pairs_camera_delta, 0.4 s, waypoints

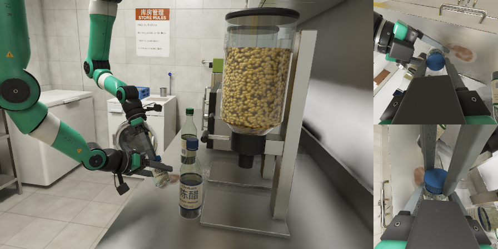R -81 159 784, 71 31 64, 70 -43 -57, 55. L -112 112 782, 40 90 -19, 5 19 98, 46. Base. Camera 431, 3 -96 -27

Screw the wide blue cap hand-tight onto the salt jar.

R: position x=-4 y=+0 z=+4 rotation rx=-0.2 ry=-1.3 rz=+0.8 grip=-10 | L: position x=-4 y=+1 z=+4 rotation rx=+1.5 ry=+1.4 rz=+0.2 grip=+16 | base forward=+0 left=+0 turn_left=+0.0
